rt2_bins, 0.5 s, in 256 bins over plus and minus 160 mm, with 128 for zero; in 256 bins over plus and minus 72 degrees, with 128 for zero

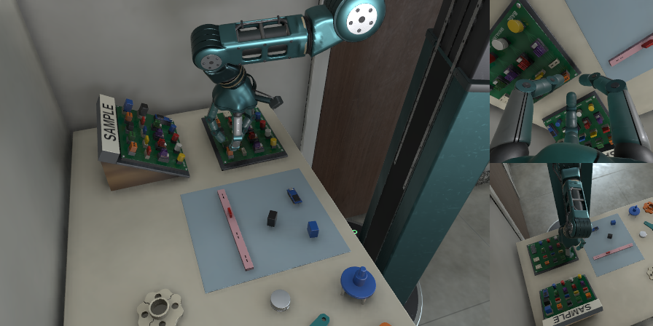R 349 17 839, 8 6 -99, 70 71 10, 29, tips 0 -22 152, 20 12 152, -20 11 152. Base. Camera 275 686 1370, 5 -74 -67, -100 -6 0

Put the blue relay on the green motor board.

0 87 206 128 133 121 168 207 128 128 128 127 128 128 129 128 128 128 128 128
